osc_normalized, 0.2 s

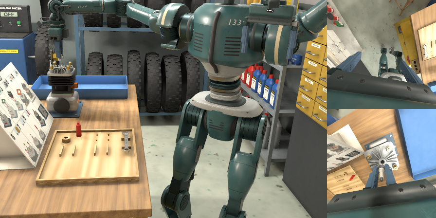R 188 -721 274, 0 0 -100, -89 -46 0, 20. L 345 233 440, 0 0 -100, 0 -100 0, 110. Base. Camera 1278 451 617, -81 -46 -36, -51 86 3

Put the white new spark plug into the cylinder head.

[-0.007, -0.009, -0.029, -0.001, 0.001, 0.010, 1.00, 0.000, 0.000, 0.000, 0.000, 0.000, 0.000, -1.00, 0.000, 0.000, 0.000]
